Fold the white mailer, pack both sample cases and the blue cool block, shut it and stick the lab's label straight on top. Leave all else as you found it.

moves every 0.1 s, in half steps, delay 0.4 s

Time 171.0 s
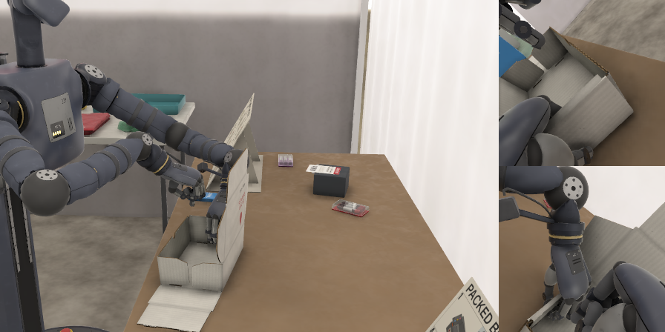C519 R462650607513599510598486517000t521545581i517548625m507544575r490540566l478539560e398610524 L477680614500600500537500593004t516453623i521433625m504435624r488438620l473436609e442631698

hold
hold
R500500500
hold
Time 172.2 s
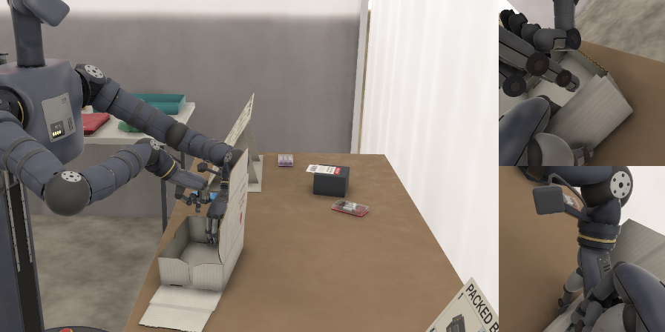C519 R463658613514599503597486520000t521545581i517548625m507544575r490540566l478539560e402614531 L477680614500600500537500593004t516453623i521433625m504435624r488438620l473437609e442631697

R499512498 Lt500494497i499507498m500502499r501500500
R499512498 Lt500495498m500502499r500499500
R499514498 L500500500t500496498i500507498r500499500
R498516497i500501500 Lt500496499i500506499
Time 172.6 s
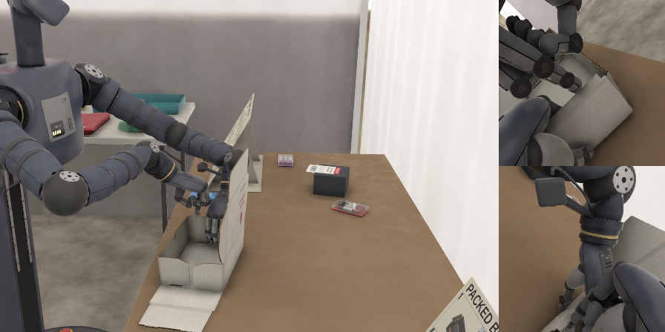C519 R463659612514599503597486522000t521545581i517548625m507544575r490540566l478539560e401614530 L477679614500600500537500593004t516453623i521433625m504435625r488438620l473436609e442630697

R498522497 Lt500496499i500505499m500501499r500498501
R498524497 L500500500t500496499
R496526495i500502501
R496528495 Lm500501500
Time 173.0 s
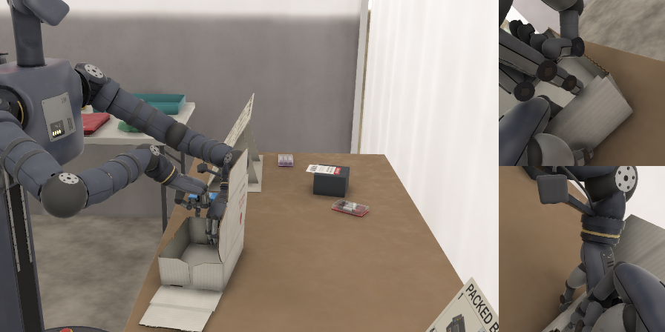C519 R464661612514599503596485522000t521545581i517548624m507544575r490540566l478539560e401615530 L477680614500600500537500593006t516454623i521433625m504435625r488437620l473436609e442631697

hold
hold
Ri499503501 Lt501496499i500504499
R496528498
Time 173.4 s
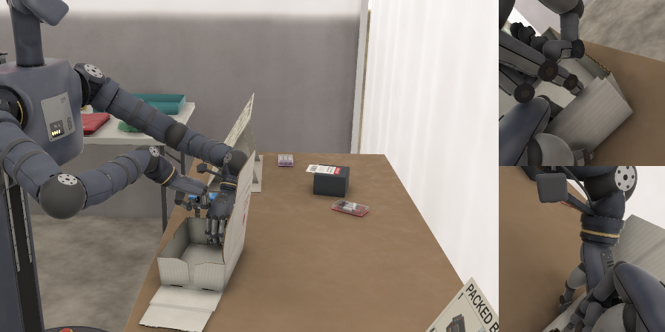C519 R464661612515599504596484522000t521544581i518546624m507544575r490540566l478539560e400615530 L477680613500600500537500593006t515455624i521433625m504435624r488435621l473436609e442631697

hold
R496530498
hold
Ri499504501
